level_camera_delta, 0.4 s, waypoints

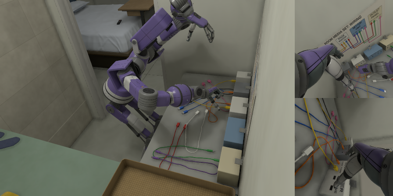R 304 915 1037, 66 72 -21, 39 -9 92, 70, tips 15 -11 123, 15 105 124, 6 43 74, -10 40 66. L 194 534 1106, 0 100 0, -92 0 38, 96, tips 15 12 123, 21 -106 124, 4 -106 125, -13 -107 122. Base. Camera 1015, -9 62 78, 99 15 0

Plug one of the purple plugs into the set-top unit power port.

R432494457507499519476t500519496i500486501m500500500r501500500 L499499500500500500500 B499500500
